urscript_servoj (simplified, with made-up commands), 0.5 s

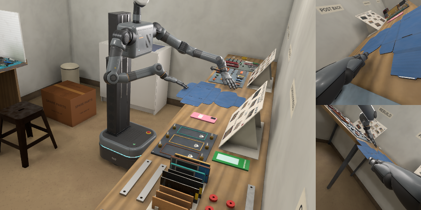R joints 0 31 -55 125 -13 -59 41, 419 -5 795, 18 9 -98, 87 45 20, 28, tips 58 103 74, 33 143 97, 6 153 101, -22 144 97. L joints 45 40 -31 53 88 -48 -46, 734 291 799, 14 -16 -98, -76 62 -21, 28, tips 58 -103 74, 33 -143 96, 6 -153 101, -22 -144 97. Torso joints 630. Base. Camera 1229 -1763 1574, -43 80 -43, 86 50 7
right: servoj([-0.0008, 0.5467, -0.9625, 2.1822, -0.2195, -1.0250, 0.7083])
right: rq_move(181)
right: set_thumb([0.058, 0.103, 0.074])
right: set_index([0.033, 0.143, 0.097])
right: set_middle([0.006, 0.153, 0.101])
right: set_ring([-0.022, 0.144, 0.097])
left: servoj([0.7808, 0.7005, -0.5366, 0.9235, 1.5418, -0.8358, -0.8030])
left: rq_move(180)
left: set_thumb([0.058, -0.103, 0.074])
left: set_index([0.033, -0.143, 0.096])
left: set_middle([0.006, -0.153, 0.101])
left: set_ring([-0.022, -0.144, 0.097])
set_torso([0.630])
set_base([0.000, 0.000, 0.0000])

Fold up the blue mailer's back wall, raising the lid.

right: servoj([-0.0210, 0.5246, -0.9718, 2.0916, -0.2654, -0.9434, 0.7330])
right: set_thumb([0.058, 0.104, 0.074])
right: set_index([0.033, 0.142, 0.097])
right: set_middle([0.006, 0.152, 0.103])
left: servoj([0.7798, 0.7009, -0.5378, 0.9258, 1.5395, -0.8341, -0.8001])
left: rq_move(181)
left: set_thumb([0.058, -0.104, 0.074])
left: set_index([0.034, -0.143, 0.096])
left: set_middle([0.006, -0.153, 0.102])
set_base([0.000, 0.000, 0.0003])
